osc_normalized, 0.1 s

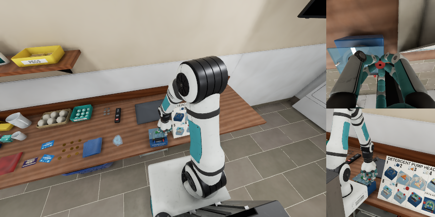R 425 69 117, 0 -1 -100, -86 -52 1, 18, tips 0 -20 144, 16 -8 146, 8 13 145, -7 14 145, -17 -6 146. Base. Camera 17 171 881, 63 -14 -76, -21 -98 0

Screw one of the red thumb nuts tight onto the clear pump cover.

[0.000, 0.000, 0.000, 0.000, 0.000, 0.000, 0.96, 0.000, -0.029, 0.018, 0.053, -0.080, 0.052, 0.054, 0.043, 0.038, 0.009, 0.095, 0.051, -0.085, 0.008, 0.053, 0.000, 0.000, 0.000]
